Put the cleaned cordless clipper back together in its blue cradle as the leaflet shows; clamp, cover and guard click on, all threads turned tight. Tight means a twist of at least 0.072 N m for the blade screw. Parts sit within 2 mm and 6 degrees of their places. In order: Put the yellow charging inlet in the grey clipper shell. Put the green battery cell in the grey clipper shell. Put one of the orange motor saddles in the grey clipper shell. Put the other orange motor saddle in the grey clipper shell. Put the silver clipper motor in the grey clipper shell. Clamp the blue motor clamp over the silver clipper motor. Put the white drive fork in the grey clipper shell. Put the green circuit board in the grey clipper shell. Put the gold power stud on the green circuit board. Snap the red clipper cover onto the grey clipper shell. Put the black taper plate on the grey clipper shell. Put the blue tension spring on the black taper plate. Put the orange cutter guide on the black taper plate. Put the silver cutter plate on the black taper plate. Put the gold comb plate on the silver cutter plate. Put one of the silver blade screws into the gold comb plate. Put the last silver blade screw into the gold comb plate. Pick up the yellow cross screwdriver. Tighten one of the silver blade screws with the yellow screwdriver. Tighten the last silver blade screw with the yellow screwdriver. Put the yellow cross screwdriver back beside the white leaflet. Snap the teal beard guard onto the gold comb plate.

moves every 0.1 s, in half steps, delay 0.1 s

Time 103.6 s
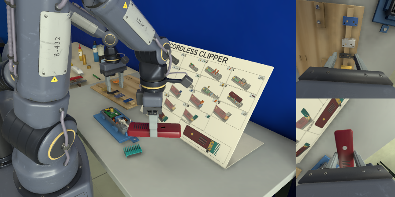C527 R499599390500600500495500400049e466490340 L458612495500600500423500436056e394508488

R476500526500460500500
R478500527500462500500
R478500527500462500500
R478498527501462498500
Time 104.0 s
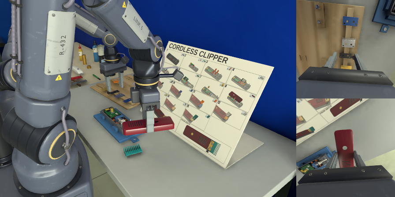C527 R495599396500600500523500403049e467490342 L458612495500600500423500436056e394508488

R476500526501460498500
R476500526500462500500
R478500527500462500500
R478500527500462500500
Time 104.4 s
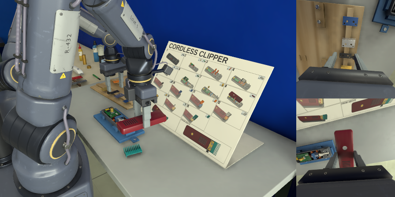C527 R490599402500600500550500413049e467490345 L458612495500600500423500436056e394508488

R476500526502460501500
R476498526502460501500
R479498525500462500500
R479500525500462500500
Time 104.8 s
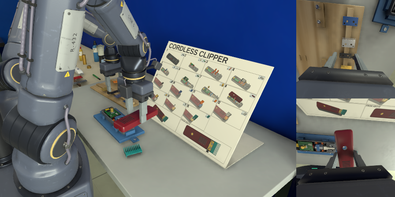C527 R486599408500600500573500431049e469490349 L458612495500600500423500436056e394508488

R478500527500462500500
R478500527500462500500
R476500526500460500500
R477500524500462500500
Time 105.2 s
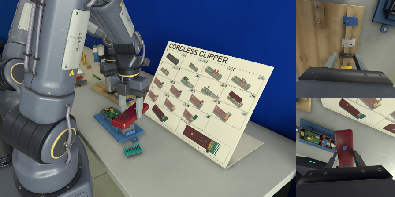C527 R482599414500600500589500455049e470491353 L458612495500600500423500436056e394508488

R479498525501462498500
R478500527502462501500
R478500527502462501500
R478500527500462500500
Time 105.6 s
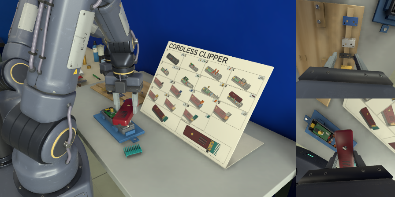C527 R477600419500600500598500482049e471492358 L458612495500600500423500436056e394508488

R476500526500462500500
R477500524500462500500
R479498525501462498500
R479498525501460498500
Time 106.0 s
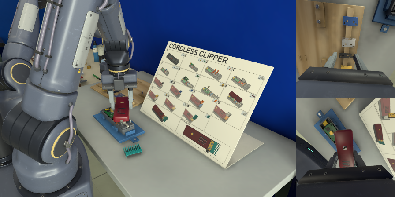C527 R473600425500600500600500510049e473493362 L458612495500600500423500436056e394508488

R476500526500462500500
R478500527502460501500
R480504523500460500500
R481506522500462500500
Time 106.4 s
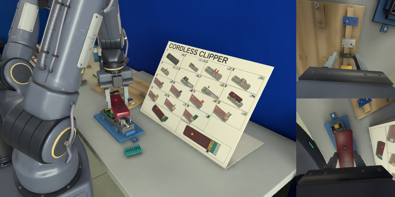C527 R468600431500600500592500538049e474495367 L458612495500600500423500436056e394508488

R483516518500470500500
R487526516502478501500
R490536510502486501500
R495540504
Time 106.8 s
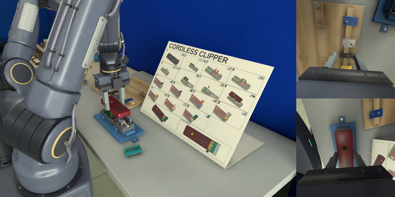C527 R465604435500600500583500556049e476497373 L458612495500600500423500436056e394508488

R498528499
hold
hold
hold
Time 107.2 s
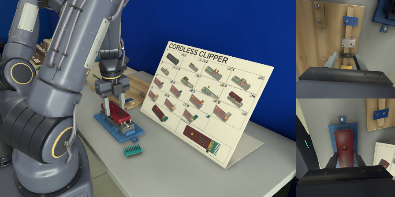C527 R465609436500600501582500557049e477499377 L458612495500600500423500436056e394508488

hold
hold
hold
R500500496
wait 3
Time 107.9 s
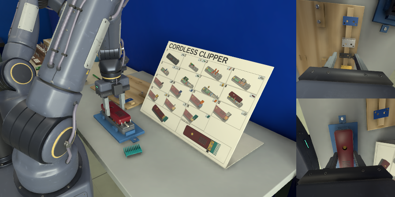C527 R465609435500600501582500557049e477499377 L458612495500600500423500436056e394508488

hold
R498498499498500499500
R498500499
R498502499
R498502499
R499502497
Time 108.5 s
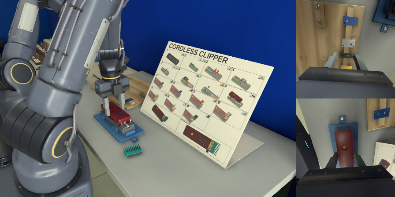C527 R465610436500600500582500557049e477499378 L458612495500600500423500436056e394508488

R499502497
R499504497
hold
R499502497
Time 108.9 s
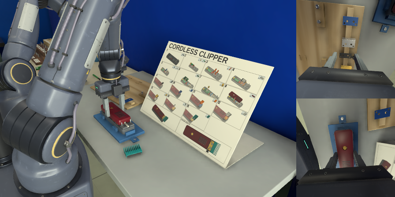C527 R465610436500600500582500557049e477499379 L458612495500600500423500436056e394508488

hold
R499502497
hold
hold
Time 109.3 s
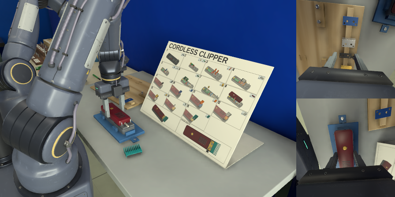C527 R465611436500600500582500557049e477500379 L458612495500600500423500436056e394508488

hold
R499502497
R499506497
R499508497
R499510497
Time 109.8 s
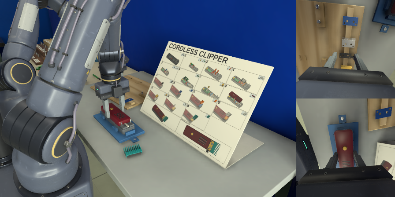C527 R465611436500600500582500557049e477500379 L458612495500600500423500436056e394508488

R499514497
R499516497
hold
R499516497500500500500
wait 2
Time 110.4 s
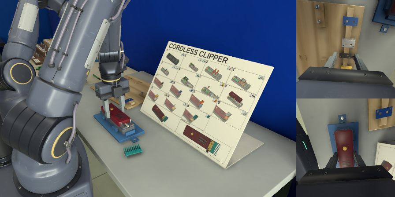C527 R465612436500600500582500557049e477500379 L458612495500600500423500436056e394508488

R499506497
R499500497500500500511
R499498497
hold
hold
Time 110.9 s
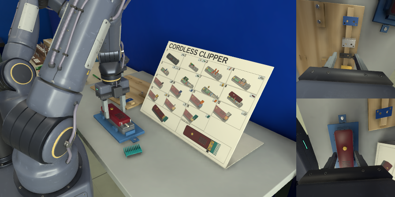C527 R465612436500600500582500557060e477500379 L458612495500600500423500436056e394508488

R499494497
R499466497
R501438494500502500500
R504434484501508503500
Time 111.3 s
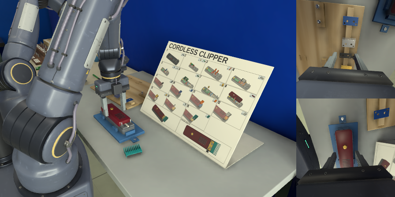C527 R465607435500600500582500557060e476499377 L458612495500600500423500436056e394508488

R506446476498516508486
R511458467498524512500
R514466462497530517500
R515470456496534519500
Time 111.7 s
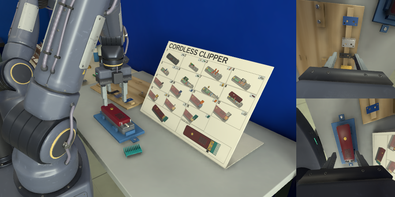C527 R467596430494600500589506545053e476495367 L458612495500600500423500436056e394508488

R516474454495534518500
R515474456496532516500
R516472454495534518500
R515472456495534518500
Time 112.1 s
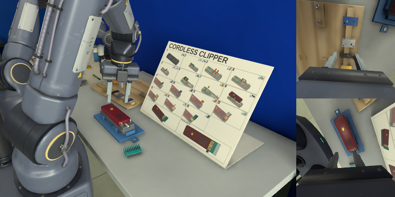C527 R470591421481598500596519522046e476493355 L458612495500600500423500436056e394508488

R515474456497534517500
R517474457497532517500
R517472457495532518500
R517472457497534517500
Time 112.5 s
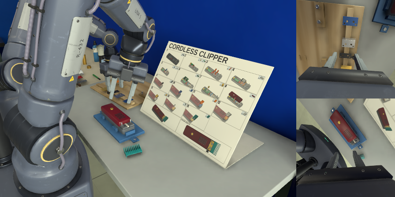C527 R474585412469595504595532498046e473492344 L458612495500600500423500436056e394508488

R517470457500534516500
R517472457505534516500
R518472460507534516500
R520472461509534517500
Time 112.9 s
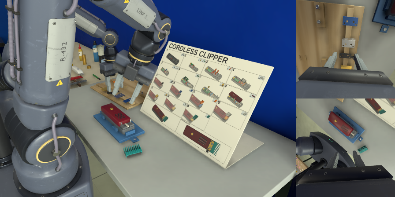C527 R478579404459590515587543475046e468491335 L458612495500600500423500436056e394508488

R520470461510534515500
R520472461510534515500
R518470460507534516500
R520470461507534516500
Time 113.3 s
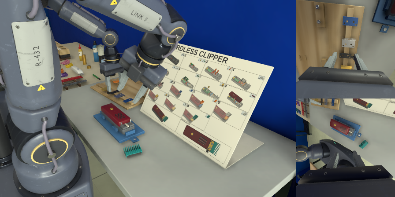C527 R482573396456584532573554458046e460491327 L458612495500600500423500436056e394508488

R521470462510534515500
R521472462510532515500
R520472461510532515500
R521472463508532514500
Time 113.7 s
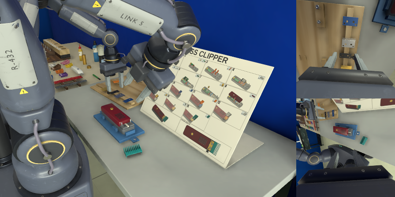C527 R487567387456576548554565447046e452491322 L458612495500600500423500436056e394508488

R519474467507528513500
R510484478505516507500
hold
R498500499
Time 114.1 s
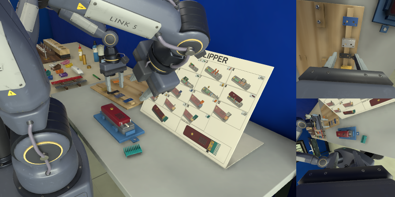C527 R490563382460570559541571442046e447491321 L458612495500600500423500436056e394508488

hold
hold
hold
L499510497
L499522497
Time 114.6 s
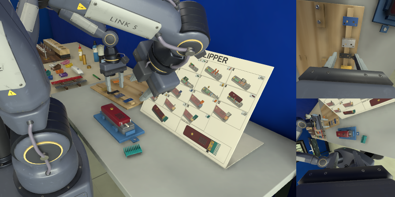C527 R490563382460571558541571442046e447491321 L458612495500600500423500436056e394508488

L499524497
L498518499
L498510499
hold
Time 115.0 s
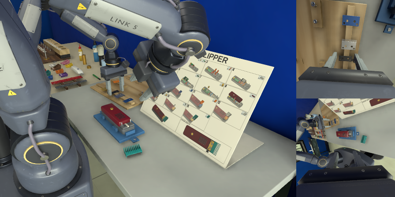C527 R490563382460571558541571442046e447491321 L458617495500600500423500436056e396510490

hold
L498498499500500500480
hold
hold
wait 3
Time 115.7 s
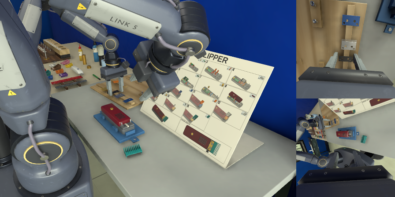C527 R490563382460571558541571442046e447491321 L458617495500600500423500436044e396510490

hold
hold
R509498468 L498466499500500500490
R517498441 L499434497e474478481
R517500436500502500500 L502418485e471472474
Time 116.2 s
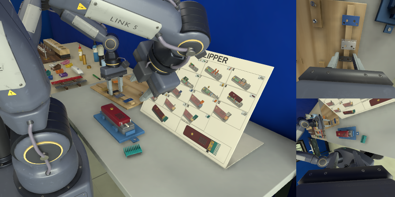C527 R491563380460571558541571442046e447491321 L458615495500600500424500436043e395509489

R513500452 L506426469e482474471
R507500474 L515452440500502500500e500480475
L524480412e520488481
L525496397500504500500e533494486
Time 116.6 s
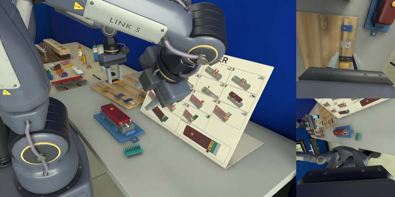C527 R494563370460571559540571442046e447490322 L460600488500600500423500436043e391503483

L527502394500504500500e539498487
R498498499 L526502396500504500500e544500488
L526502396e549502486
L526502396498504499500
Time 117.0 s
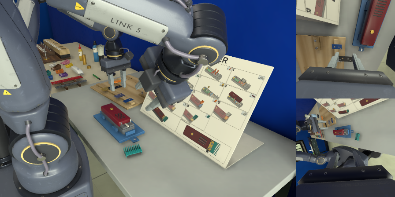C527 R494563370460571558540571442046e447490322 L466600466500600501422500438043e399503480

R498500499 L526502396498504499500
L527500394500504500500
L526500396500504500500
L525502397e565512470
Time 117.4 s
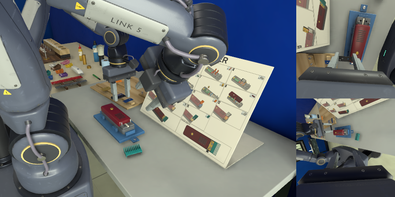C527 R494563370460571558540571442046e447490322 L471601444500600501420500440043e411503475

L524504399498504499500e563508457
L524508404e556496433
L522516411500504500500e548490419
L513526441e535494433
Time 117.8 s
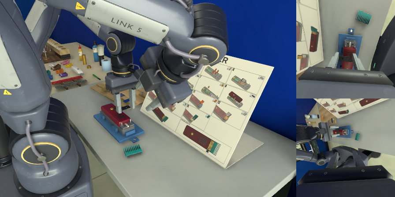C527 R494563370460571558540571442046e447490322 L477602423500600500419500442043e424504465

L505534475e522498457
L499522497e509498484
hold
hold
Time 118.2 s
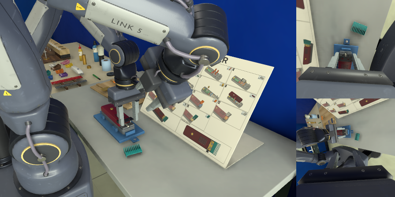C527 R495563370460571558540571442046e447490322 L479608415499600500418500443043e430503455

L497500501
hold
hold
R496498503
L496498503
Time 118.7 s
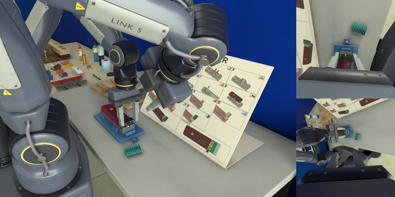C527 R494563370460571558540571442046e447490322 L479608415499600500418500443043e430503455

hold
hold
L497500501
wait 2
L498500499e498496492
Le496494486
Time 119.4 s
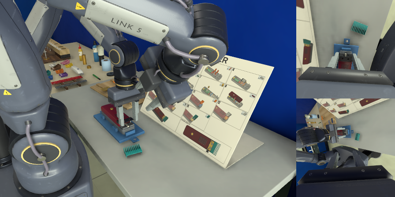C527 R494563370460571558540571442046e447490322 L479608416499600500418500443043e430503455

L498502499
Le498494487
L497504501
L496504500e498494487
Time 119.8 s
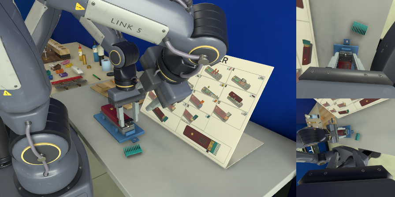C527 R494563370460571558540571442046e447490322 L479609415499600500418500443043e430502452

L497508501e501496487
L497508501e501498489
L497508501
L497506501
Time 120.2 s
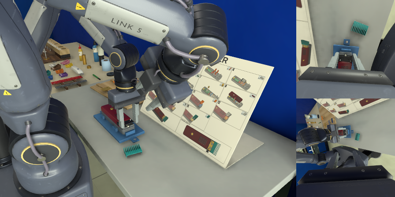C527 R494563370460571558540571442046e447490322 L479610415499600500418500443043e430502450

L497506501
L497504501
L497502501
hold
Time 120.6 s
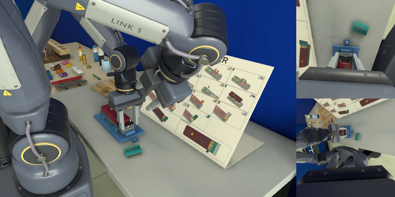C527 R494563370460571558540571442046e447490322 L479612415499600500418500443043e431502449

hold
L497500501499500497510
L497500501499500497507
hold
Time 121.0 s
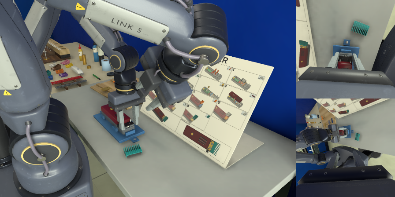C527 R494563370460571558540571442046e447490322 L479612415500600500418500443043e430502450

hold
hold
hold
L497482501
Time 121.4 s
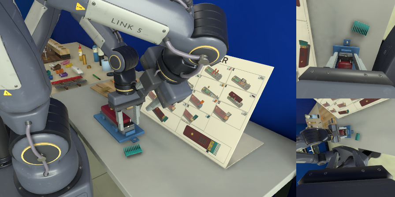C527 R494563370460571558540571442046e447490322 L479612415500600500418500443050e430502450

L496452503
L495438520500498500500
R495498502 L494446552
L492468580500496500506
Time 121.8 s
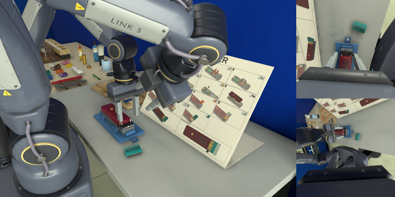C527 R494563370460571559540571442046e447490322 L479603418501600500418501442050e425499451

L489488597500494500500
L490500604500494500500
L490502604500496500500
L489502606502496501500e474506543
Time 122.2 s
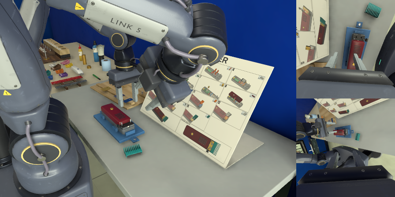C527 R494563370460571558540571442046e447490322 L478601438500600500420500440055e417498459

L490502604502494501500
L490504604500494500500
L489504602500496500500
L491518589500496500500
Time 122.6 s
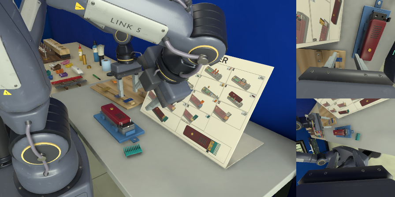C527 R494563370460571558540571442046e447490322 L476601460500600500423500437056e412499467

L492544567
L496560537
L498554515503498499500
L498536503
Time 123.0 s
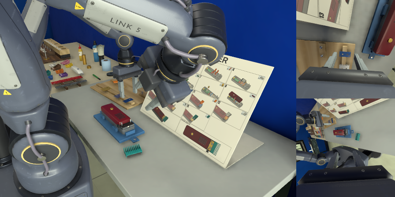C527 R494563370460571558540571442046e447490322 L475611473500600500424499436056e413502473

hold
L497502498
L498500499
hold
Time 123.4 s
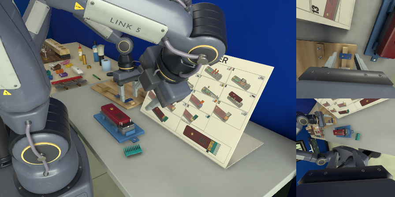C527 R494563370460571558540571442046e447490322 L475614473500600501424500435056e416504473

L500506500
L498516499
L498518499498500499480
L498510499
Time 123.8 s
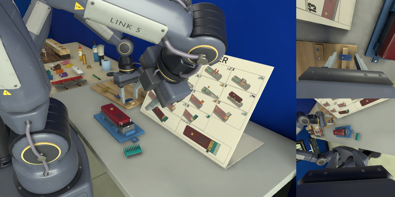C527 R494563370460571558540571442046e447490322 L475616473500600500424500435056e417505474

hold
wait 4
L497498501500500500490
hold
hold
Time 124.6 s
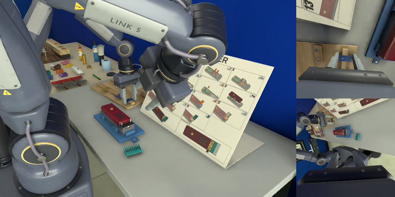C527 R494563370460571558540571442046e447490322 L475617473500600500424500435043e417505474

hold
hold
L498500499
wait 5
L498498499
hold
hold
L498468499e482490499
L499436497e467480493
L498418487e460474485
